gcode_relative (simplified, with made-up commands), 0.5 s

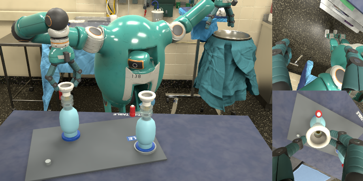R 390 -445 236, 0 1 -100, -28 96 1, 51, tips 0 -34 144, 12 35 146, -12 34 146. L 257 357 360, 0 0 -100, 0 -100 0, 126, tips 0 75 145, 12 -74 147, -12 -74 147. Base. Camera 1297 -594 647, -81 39 -44, 43 91 1

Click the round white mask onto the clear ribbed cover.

T1 G91 G1 X-0.6 Y0.0 Z4.7 A0.0 B0.0 C0.0 S36.1
